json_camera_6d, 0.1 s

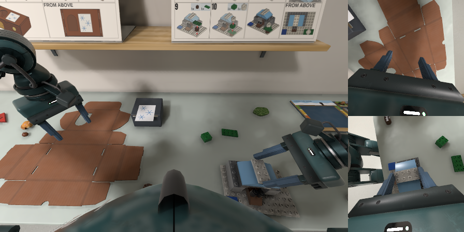R 237 139 353, -63 50 59, 9 -71 69, 63. L -292 31 389, -1 70 72, -62 56 -55, 71. Base. Head 0 46. Camera 454, 0 -70 -72
{"right": {"position": [0.237, 0.139, 0.353], "rotation": [-0.768, -0.493, -0.409, 0.090, -0.715, 0.693], "gripper": 0.063}, "left": {"position": [-0.292, 0.031, 0.389], "rotation": [0.784, 0.452, -0.426, -0.621, 0.559, -0.550], "gripper": 0.071}, "base": [0.000, 0.000, 0.000], "head": [0.000, 0.799]}

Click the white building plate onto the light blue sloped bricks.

{"right": {"position": [0.237, 0.142, 0.355], "rotation": [-0.770, -0.493, -0.406, 0.090, -0.713, 0.695], "gripper": 0.053}, "left": {"position": [-0.292, 0.032, 0.389], "rotation": [0.784, 0.452, -0.426, -0.621, 0.558, -0.550], "gripper": 0.071}, "base": [0.000, 0.000, 0.000], "head": [-0.001, 0.799]}
